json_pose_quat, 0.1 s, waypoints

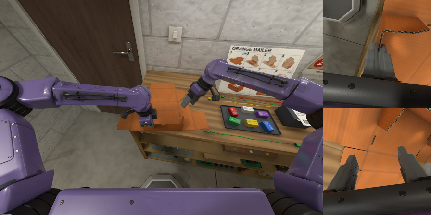R 502 -145 111, -8 38 -92, -56 75 35, 70. L 394 53 67, 1 -14 -99, 100 0 1, 3. Base. Head 0 52. Camera 125 0 558, 61 0 -79, 0 -100 0
{"right": {"position": [0.502, -0.145, 0.111], "rotation": [0.019, -0.293, 0.936, 0.195], "gripper": 0.070}, "left": {"position": [0.394, 0.053, 0.067], "rotation": [0.052, 0.705, 0.706, -0.046], "gripper": 0.003}, "base": [0.000, 0.000, 0.000], "head": [-0.001, 0.909]}

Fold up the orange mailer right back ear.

{"right": {"position": [0.552, -0.182, 0.102], "rotation": [0.002, -0.012, 0.966, 0.257]}, "left": {"position": [0.386, 0.053, 0.067], "rotation": [0.049, 0.706, 0.705, -0.050], "gripper": 0.000}, "head": [0.017, 0.891]}
